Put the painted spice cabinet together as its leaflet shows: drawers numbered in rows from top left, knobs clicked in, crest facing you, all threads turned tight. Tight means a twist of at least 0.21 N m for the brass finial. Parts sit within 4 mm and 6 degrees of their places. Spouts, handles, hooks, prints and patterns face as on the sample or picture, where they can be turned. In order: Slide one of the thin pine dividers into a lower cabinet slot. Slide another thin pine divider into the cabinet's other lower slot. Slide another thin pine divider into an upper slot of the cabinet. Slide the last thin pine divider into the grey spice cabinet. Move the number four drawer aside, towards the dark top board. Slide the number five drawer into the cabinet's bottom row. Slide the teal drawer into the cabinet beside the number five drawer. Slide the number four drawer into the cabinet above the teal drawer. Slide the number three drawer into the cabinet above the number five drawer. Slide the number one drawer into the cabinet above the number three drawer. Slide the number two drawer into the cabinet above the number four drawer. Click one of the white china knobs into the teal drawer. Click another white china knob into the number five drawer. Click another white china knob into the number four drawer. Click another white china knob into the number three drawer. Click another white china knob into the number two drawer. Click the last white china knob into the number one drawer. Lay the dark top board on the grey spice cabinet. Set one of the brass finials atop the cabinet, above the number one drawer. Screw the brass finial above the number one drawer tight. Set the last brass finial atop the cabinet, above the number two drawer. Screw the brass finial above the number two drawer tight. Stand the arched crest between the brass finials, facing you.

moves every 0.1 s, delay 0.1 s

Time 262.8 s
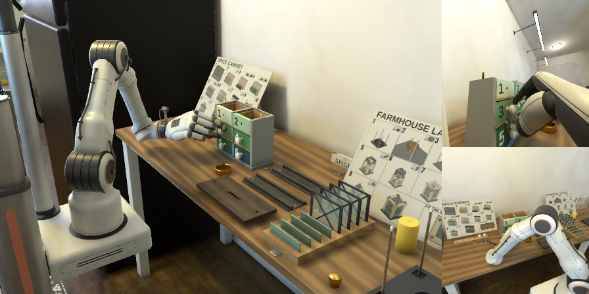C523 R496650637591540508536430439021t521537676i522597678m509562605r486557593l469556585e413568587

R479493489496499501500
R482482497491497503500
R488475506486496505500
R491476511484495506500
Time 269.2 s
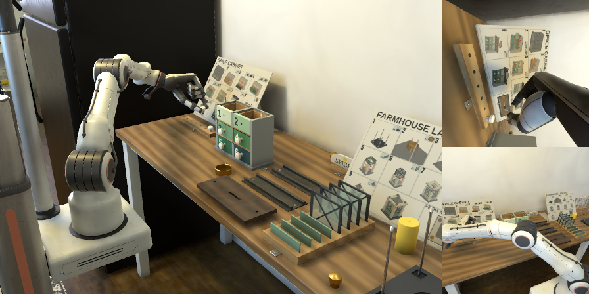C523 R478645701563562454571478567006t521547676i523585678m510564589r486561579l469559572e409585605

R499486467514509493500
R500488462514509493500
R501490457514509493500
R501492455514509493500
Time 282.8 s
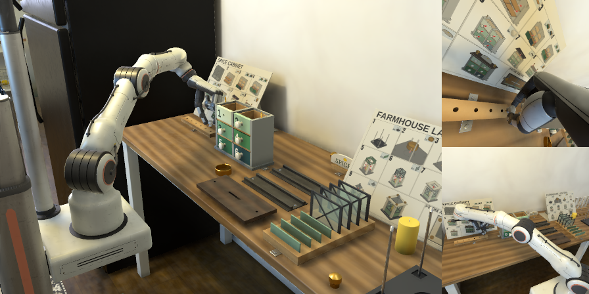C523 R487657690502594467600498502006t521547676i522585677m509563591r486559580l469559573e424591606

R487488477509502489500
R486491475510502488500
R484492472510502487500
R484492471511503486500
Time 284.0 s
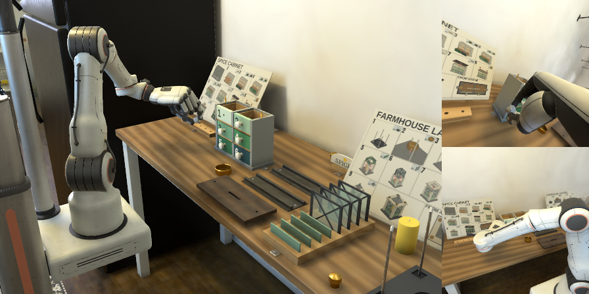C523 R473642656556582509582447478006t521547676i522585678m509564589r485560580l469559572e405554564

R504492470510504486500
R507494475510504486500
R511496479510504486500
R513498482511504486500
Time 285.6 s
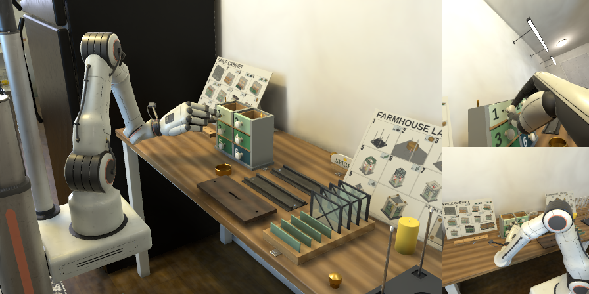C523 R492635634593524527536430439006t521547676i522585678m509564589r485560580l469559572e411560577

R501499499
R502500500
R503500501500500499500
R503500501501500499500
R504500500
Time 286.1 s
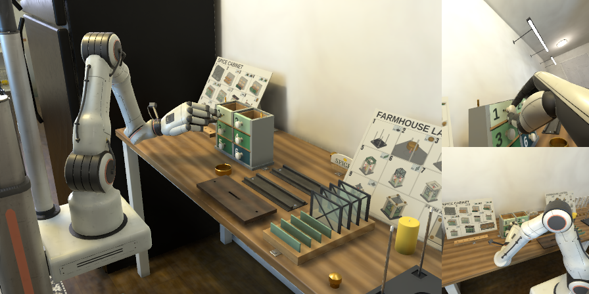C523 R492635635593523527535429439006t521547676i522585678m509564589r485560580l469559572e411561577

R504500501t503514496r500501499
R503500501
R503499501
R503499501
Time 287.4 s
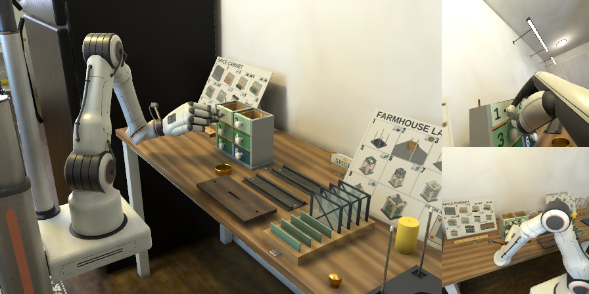C523 R493635635594523527535430438006t522547676i522585678m509564589r486561579l469559572e412561578

hold
R500500499
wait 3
R501499499
R502499500
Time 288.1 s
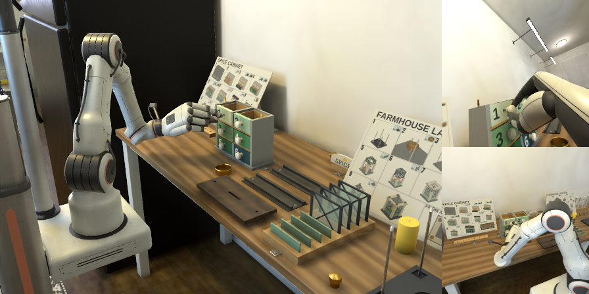C523 R493635635594523527535430438006t522547676i522585678m509564589r486561579l469559572e411561578

R503499501
R503499501
R504499501
R504499501
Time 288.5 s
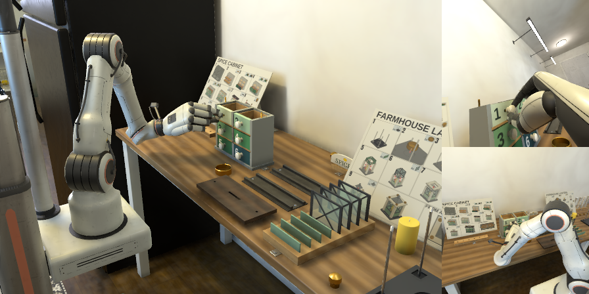C523 R494635636594523527535430438006t522547676i522585678m509564589r486561579l469559572e412561578

R500499499
hold
hold
hold
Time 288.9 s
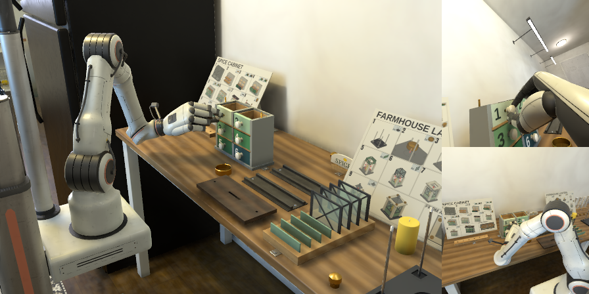C523 R494635636594523527535430438006t522547676i522585678m509564589r486561579l469559572e412561578

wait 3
R497500498
R495500496
R496499496
hold
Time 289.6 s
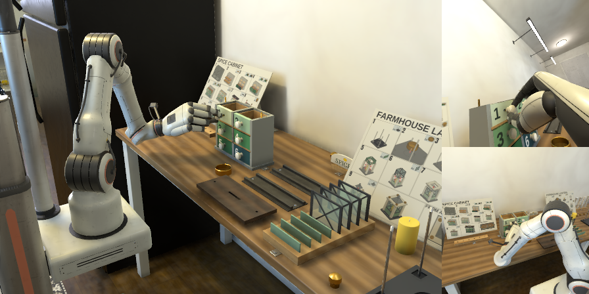C523 R493635635594523527535430438006t522547676i522585678m509564589r486561579l469559572e411561578

hold
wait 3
R500500499
hold
hold
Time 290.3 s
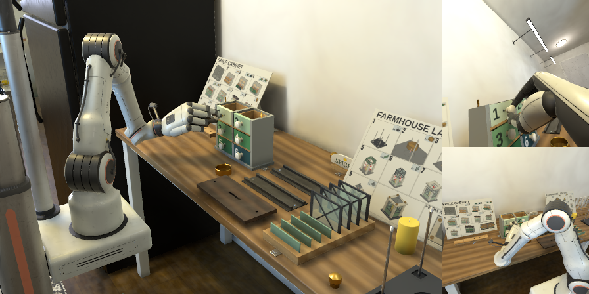C523 R492635635594523527535430438006t522547676i522585678m509564589r486561579l469559572e411561578

Rt501514496
hold
R501499499499499501500
R501499500
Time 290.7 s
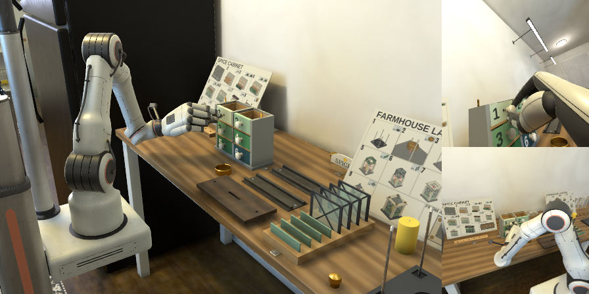C523 R492635635593523527535430438006t521547676i522585678m509564589r486561579l469559572e411561578

R501499501
R502499502
R503499502
R503499501
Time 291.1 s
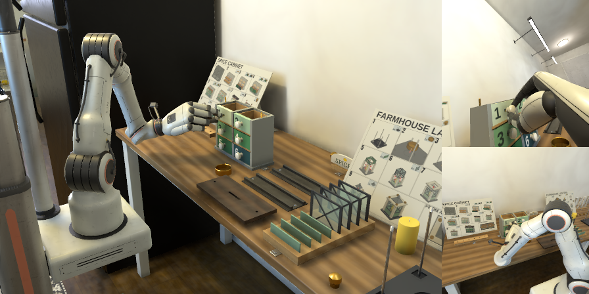C523 R493635636593524528536429439006t521547676i522585678m509564589r486561579l469559572e411561577

R503499501
R503499501
R504499501
R504499501
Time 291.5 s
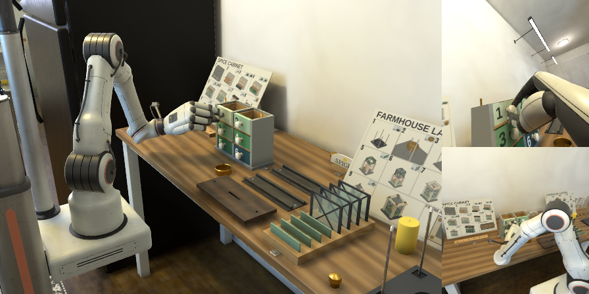C523 R495635637593524528536429439006t521547676i522585678m509564589r486561579l469559572e412561578

R503500501
R503500501
R503499501
R500499499
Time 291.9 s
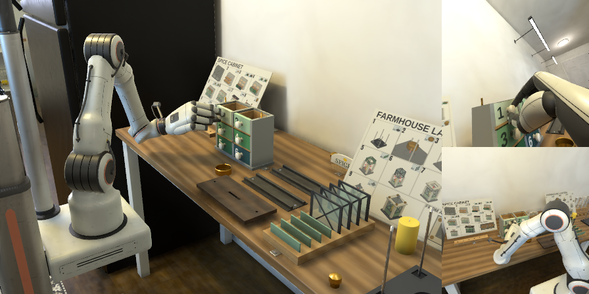C523 R496635637593524528536430439006t521547676i522585678m509564589r486561579l469559572e413562578

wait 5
Rt502512497i502488496
Rt501505499i501495499
Rt500499500i500501500
Rt500499500
Rt500498500i500501500
Rt500498500i499502500
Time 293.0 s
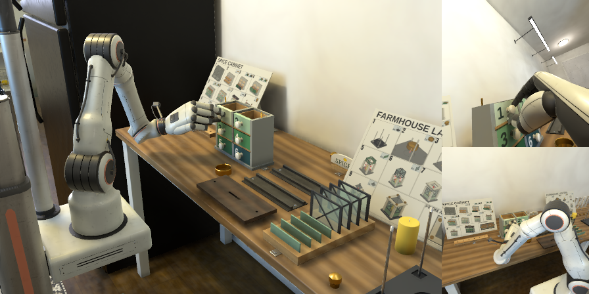C523 R496635637593524528536429439009t521545676i522587678m509564589r486561579l469559572e412562578

Rt500495500i499505500m500500501r500500501l500500501
Rt500494500i499508500m500500503r500499502l500500504
Rt500494501m500498510r500497509l501497507
Rm500499507r500498506l501498505
Rm500497507r500496506l502496505
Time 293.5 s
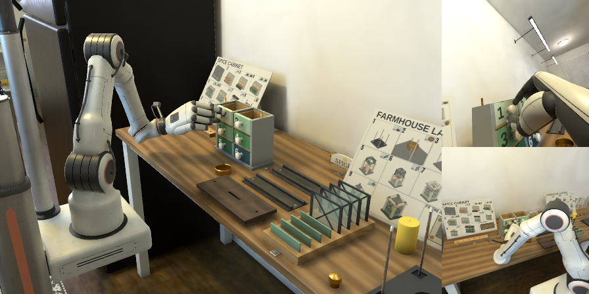C523 R496635637593524528536429439019t521539676i521595678m509563594r486559583l469558576e413562578

Rm500498505r500498505l501498504
Rm499499505l501499504
Rr500500503
Rm500501502r500501502l501501502
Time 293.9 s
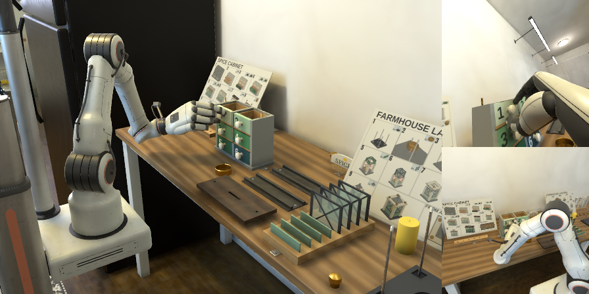C523 R496635637593524528536429439020t521537677i521596678m509560602r486556591l470555583e413561578

R499499498t500499500i500501500m500501502r500501502
R491499493t500493500i500506500l500500501
R481498487499501501500t501487500i500511500m500501502
R481493488495504504500t501484500i500515500m500501502
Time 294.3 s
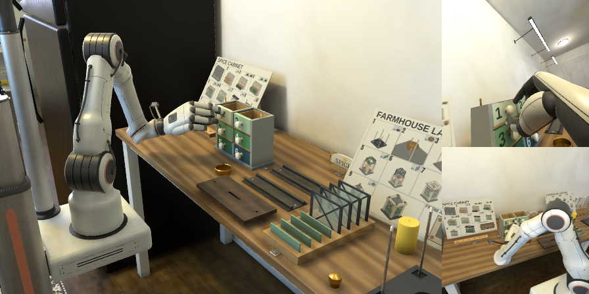C523 R493635636593524528536429439027t521533677i521601678m509561604r486557593l470555585e412561578

R489487493491509507500t500483500i500517500
R496484496489511509500t500483500i500517500
R498484496488511509500t500482500i500517500
R500486493488509511500t500482500i500517500
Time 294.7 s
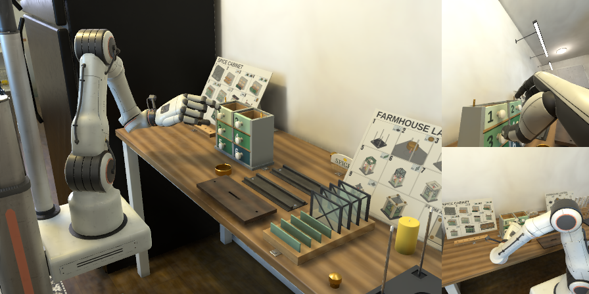C523 R488630632592537511537425444060t521511677i521622678m509562606r486557593l469555585e408557571

R502490489489505513500t500482500i500517500
R504493483491501515500t500487499i500512499
R505497479493498516500i500506499
R506499477494496517500
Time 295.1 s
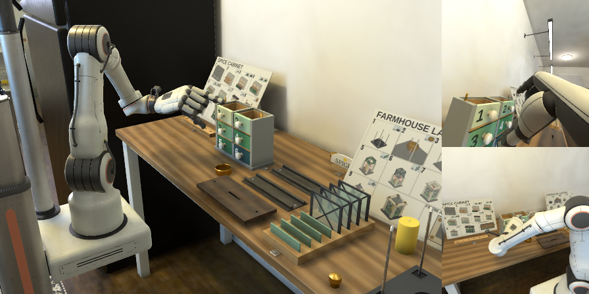C523 R489628626583556499549426454090t521490677i521641679m509562606r486557593l469555585e407553561

R507501476495494517500t500499500
R507503476497492517500
R507505475498491517500
R508505474498491517500
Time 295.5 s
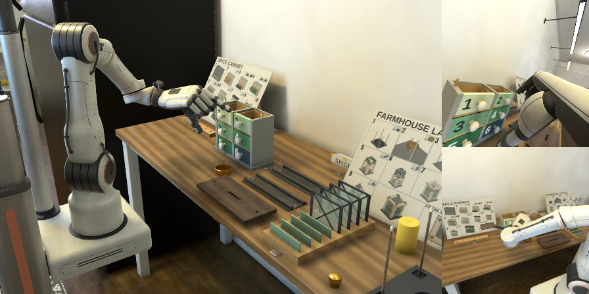C523 R491630617568573501568437463092t521489676i521642678m509562606r486557593l469555585e405549539

R508505475498492517500
R508506476498492517500
R509506476498491516500
R509506476498491516500
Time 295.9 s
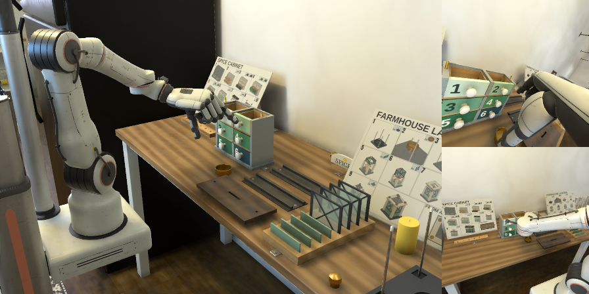C523 R493634607546588506586456475092t521489676i521642678m509562606r486557593l469555585e398550519

R510505475498492516500
R510505476498492516500
R510506476498492516500
R510506476498492515500
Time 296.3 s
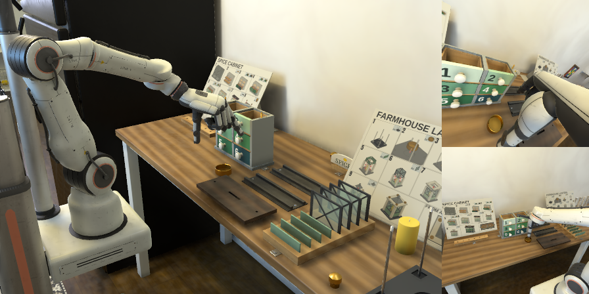C523 R496638596519598508598482490092t521489676i521642678m509562606r486557593l469555585e388552513

R511507476497492515500
R511507477497491516500
R510508477497491516500
R509508477498492516500
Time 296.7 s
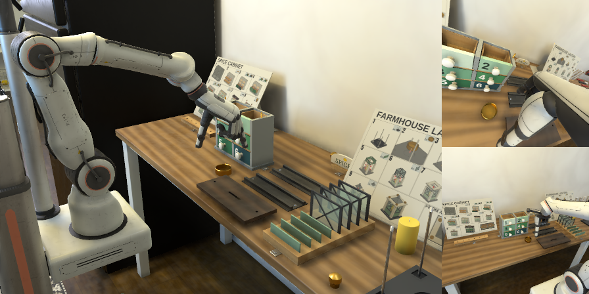C523 R499641587496600505600504502092t521489676i521642678m509562606r486557593l469555585e386551520

R509509477498492516500
R510510477497491515500
R510510476497490516500
R510511473497489515500
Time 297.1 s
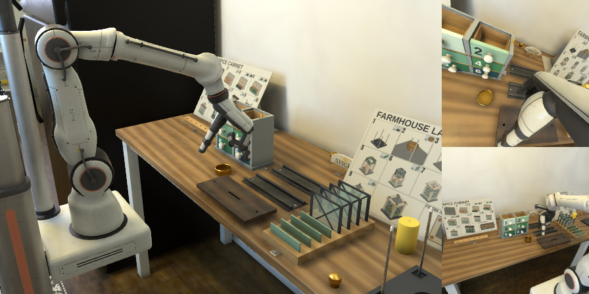C523 R501645577471596501595528515092t521489676i521642678m509562606r486557593l469555585e395549530

R510513468498487513500
R508514464500486505500
R506512463502486496500
R502508469503489488500
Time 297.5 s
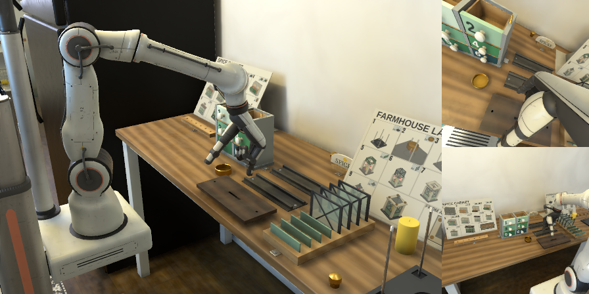C523 R505651561457590492584543534092t521489676i521642678m509562606r486557593l469555585e409549534

R499505476504492484500
R497504480505493482500
R497504482505494482500
R497504482505495483500
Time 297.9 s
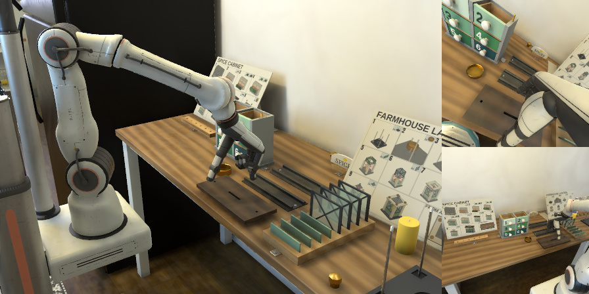C523 R506654551480598494586521547092t521489676i521642678m509562606r486557593l469555585e398549533

R497504482505495484500
R498503488503496489500
R499502495501499495500
hold
